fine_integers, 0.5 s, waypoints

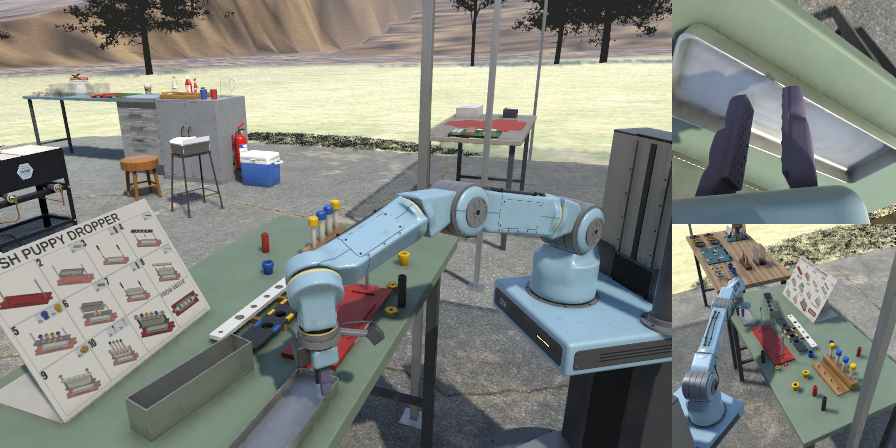R 694 298 58, -6 -2 -100, -17 98 0, 22. Camera 799 1012 596, -17 -93 -33, -98 19 -2
69432,29778,5832,2692,-30669,154,2208

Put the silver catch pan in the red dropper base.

68539,30790,5917,-8195,-29096,-324,2208
